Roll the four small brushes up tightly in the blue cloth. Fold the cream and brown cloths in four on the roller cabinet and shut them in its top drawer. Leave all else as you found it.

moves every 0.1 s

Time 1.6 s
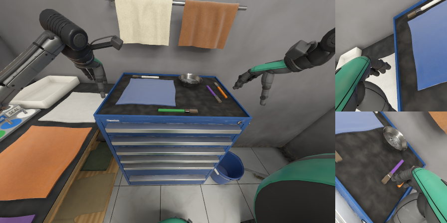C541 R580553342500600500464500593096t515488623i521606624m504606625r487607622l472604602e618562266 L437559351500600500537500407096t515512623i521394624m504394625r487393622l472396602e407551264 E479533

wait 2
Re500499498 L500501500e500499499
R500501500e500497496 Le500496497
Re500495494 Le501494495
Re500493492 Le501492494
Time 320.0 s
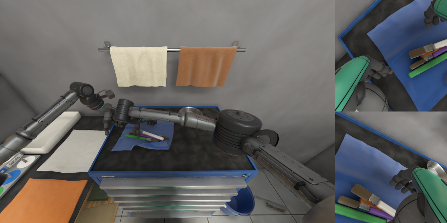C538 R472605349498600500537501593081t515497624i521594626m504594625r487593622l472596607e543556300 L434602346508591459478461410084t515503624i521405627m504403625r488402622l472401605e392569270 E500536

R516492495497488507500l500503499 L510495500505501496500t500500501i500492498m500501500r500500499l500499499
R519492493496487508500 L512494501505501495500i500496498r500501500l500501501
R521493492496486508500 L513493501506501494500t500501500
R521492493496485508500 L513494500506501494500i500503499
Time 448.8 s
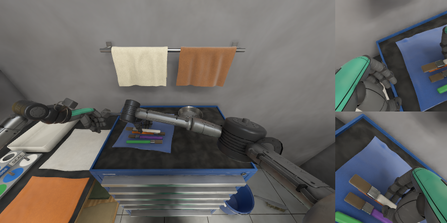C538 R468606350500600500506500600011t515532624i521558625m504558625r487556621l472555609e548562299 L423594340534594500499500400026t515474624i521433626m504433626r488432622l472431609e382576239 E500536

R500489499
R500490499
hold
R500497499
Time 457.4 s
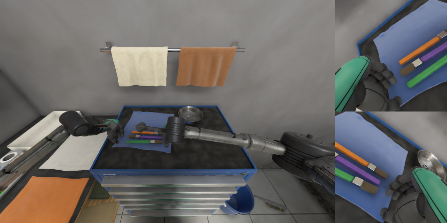C538 R498607330492600501509500600023t515528624i521566626m504566626r488567621l472569609e585567290 L442607335509600499491500400024t515473624i521434626m504434626r488433622l472431609e386580245 E500536

R484503494
hold
R500499500 L500500500
R500499500
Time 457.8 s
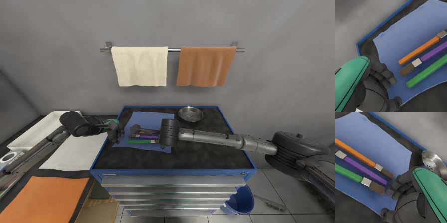C538 R496607329492600501509500600023t515528624i521566626m504566626r488567621l472569609e582568291 L442607335509600499491500400024t515473624i521434626m504434626r488433622l472431609e386580245 E500536

hold
L500500500
hold
R500502500t500501500i500499500m500499500r500499500l500498500 L500502500t500498500i500502500m500501500r500502500l500501500
R501505500 L501505500t500494499i500504499m500502499
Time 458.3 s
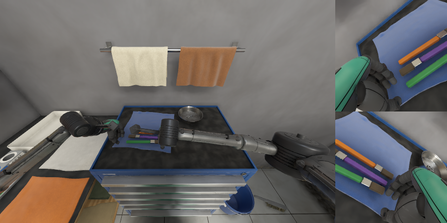C538 R496608329492600501509500600023t515528624i521566626m504566626r488567621l472569609e582568291 L442608335509600499491500400023t515472624i521434626m504434626r488433622l472432609e386580245 E500536

R502509500r500499500 L501508500t500499500i500502500m500501500r500501500
R502510501 L501509501i500499500
R501510501 L500510501
R501509500500500501500 L500510501500499499500
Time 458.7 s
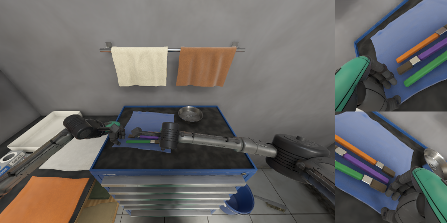C538 R496611330492600501509500600021t515529624i521565626m504565626r488566621l472567609e582570290 L442611335508600499491500400021t515471624i521435625m504435626r488435622l472432609e386581244 E500536

R501509500e502500499 L500510501
R501509500 L501509500
R501507501 L501507500
hold
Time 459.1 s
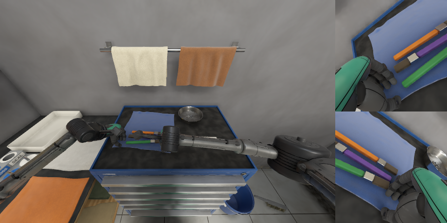C538 R496615330491600501509500600021t515529624i521565626m504565626r488566621l472567609e583570289 L442615336509600499491500400021t515471624i521435626m504435626r488435622l472432609e387582243 E500536

hold
hold
R500501500 L500501500
R500502500 L500502500
hold
